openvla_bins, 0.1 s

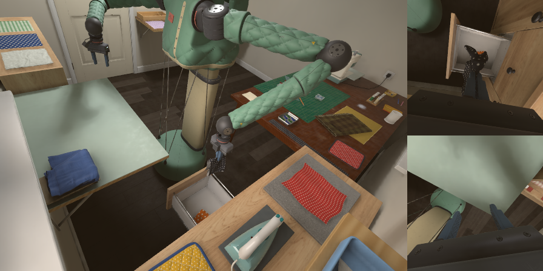R -634 -449 1262, -13 74 66, -98 -20 3, 66. L 78 114 1053, -11 76 64, 63 55 -55, 3. Base. Camera 1663, 16 -71 -69

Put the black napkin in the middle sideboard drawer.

129 128 128 129 130 131 152 133 135 134 126 129 127 0 128 128 128
